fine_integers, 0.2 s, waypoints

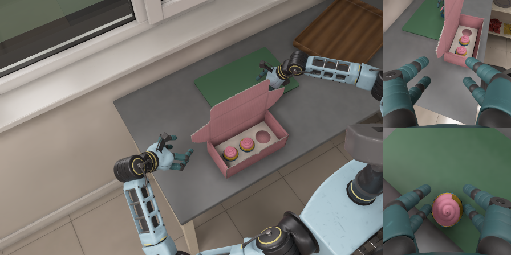R 624 -215 833, 45 31 -84, 57 -82 0, 48, tips 19 -32 131, 19 32 131, -19 35 131, -19 -34 131. L 493 256 1021, 16 -76 -63, -98 -21 0, 55, tips 19 36 131, 19 -36 131, -19 -36 131, -19 36 131. Base. Camera 4 474 2031, 45 -25 -86, -58 -82 -6
62403,-21457,83268,-27322,-8466,-8100,4781,1856,-3211,13133,1857,3190,13138,-1857,3461,13132,-1857,-3446,13131,49292,25552,102123,18870,-15272,9054,5531,1857,3556,13103,1857,-3595,13119,-1857,-3594,13119,-1857,3582,13107,0,0,0

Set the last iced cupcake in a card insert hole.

61695,-22232,85081,-26947,-9206,-7971,4903,1856,-3236,13136,1857,3316,13150,-1857,3094,13121,-1857,-3032,13123,49273,25537,102137,18869,-15273,9056,5528,1857,3546,13113,1857,-3630,13121,-1857,-3630,13121,-1857,3635,13120,-19,3,-2
